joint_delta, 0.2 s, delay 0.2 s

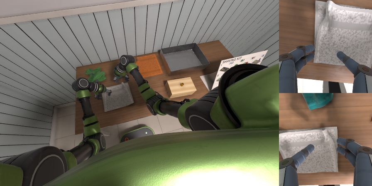R joints -15 21 87 38 -93 112, 579 -19 102, 3 0 -100, 0 -100 0, 53, tips 0 -36 146, 12 34 147, -12 34 147. L joints 0 4 110 42 -106 105, 485 148 102, 4 0 -100, 0 -100 0, 53, tips 0 36 146, 12 -34 146, -12 -34 147. Torso joints 701. Base. Camera 93 -18 835, 41 -13 -90, -31 -95 0

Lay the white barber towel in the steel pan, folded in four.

R443533411494567517501t500500500i500500500m500501500 L414434539482560560501t500500500i500499500m500499500 B500500500
